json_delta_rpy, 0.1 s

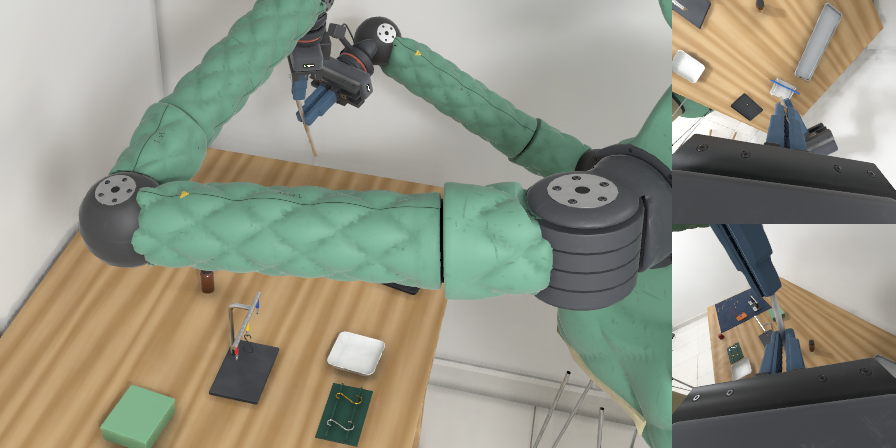R 754 118 1128, -18 93 -33, 98 20 1, 7. L 743 143 1193, 20 -8 -98, 87 -44 22, 3. Camera -389 1003 2053, 60 -50 -63, -63 -78 3

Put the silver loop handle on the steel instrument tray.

{"right": {"position": {"x": 0.0, "y": -0.2, "z": 0.0}, "grip": 0.00}, "left": {"position": {"x": -1.0, "y": 1.2, "z": 0.1}, "rotation": {"roll": 1.0, "pitch": -3.4, "yaw": -10.6}}}
